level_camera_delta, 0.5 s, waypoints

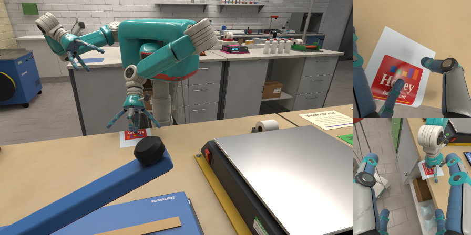R -363 167 903, 76 63 -19, -47 32 -82, 126, tips 0 -73 123, 72 0 123, 0 72 123, -72 0 123. L -161 386 695, 0 81 -59, -7 -59 -80, 43, tips 0 28 123, 96 0 108, 0 -28 123, -96 0 108. Camera 1297, 0 44 90, 100 0 0

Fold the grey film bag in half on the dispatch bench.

R500500500500500500500 L501507493500500500501t500500500i500500500m500500500r500500500
